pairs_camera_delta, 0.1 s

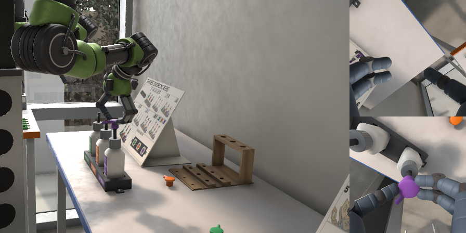R -178 21 1202, -10 98 18, 87 17 -47, 22, tips 0 -20 129, 12 18 129, -12 19 130. L -417 -130 1624, -5 98 20, -90 -13 41, 45, tips 0 32 130, 12 -31 131, -12 -31 131. Base. Camera 464, 5 -98 -20

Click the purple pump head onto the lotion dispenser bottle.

R: position x=-1 y=+3 z=+0 rotation rx=-0.5 ry=-0.5 rz=+2.3 grip=-15 thumb thumb_x=+0 thumb_y=+10 thumb_z=-5 index index_x=+0 index_y=-8 index_z=-4 middle middle_x=+0 middle_y=-10 middle_z=-5 | L: position x=+0 y=+0 z=+0 grip=-1 thumb thumb_x=+0 thumb_y=+0 thumb_z=+0 index index_x=+0 index_y=+0 index_z=-1 middle middle_x=+0 middle_y=+0 middle_z=-1 | base forward=+0 left=+0 turn_left=+0.0
